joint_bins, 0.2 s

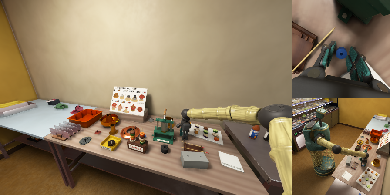R joints 115 44 42 82 -67 -65 -60, 850 -413 821, 0 -1 -100, 100 -9 0, 42. Torso joints 560. Base. Camera 143 -9 1451, 94 -8 -32, -8 -100 0

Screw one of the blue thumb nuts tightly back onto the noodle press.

128 128 128 128 128 128 128 49 128 128 128 128
